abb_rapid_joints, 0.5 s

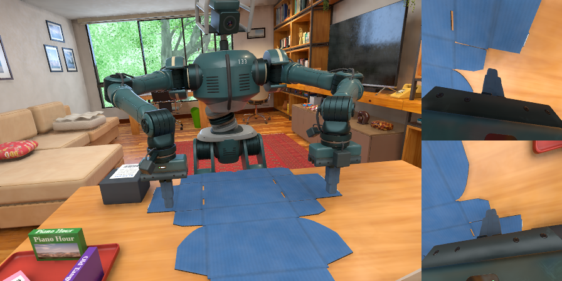R joints 88 32 -103 69 -87 76 38, 569 -218 57, 1 0 -100, -1 -100 0, 0. L joints 78 32 -85 70 -99 84 37, 567 207 56, 1 0 -100, 1 100 0, 0. Torso joints 373. Base. Camera 1118 -109 377, -96 2 -29, 4 100 -7
T_ROB_R: MoveAbsJ [88.3,32.1,-103.3,69.5,-86.8,75.7,37.5], vmax, fine, tool0;
T_ROB_R: g_MoveTo 0.0;
T_ROB_L: MoveAbsJ [78.0,31.9,-85.3,69.8,-99.1,84.5,37.5], vmax, fine, tool0;
T_ROB_L: g_MoveTo 0.0;
Set_torso [373.5];
Set_base [0.0,0.0,0.0];

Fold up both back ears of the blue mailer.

T_ROB_R: MoveAbsJ [86.4,33.8,-104.0,70.9,-88.1,73.6,37.7], vmax, fine, tool0;
T_ROB_R: g_MoveTo 0.1;
T_ROB_L: MoveAbsJ [75.9,32.0,-86.0,70.6,-100.2,82.4,38.4], vmax, fine, tool0;
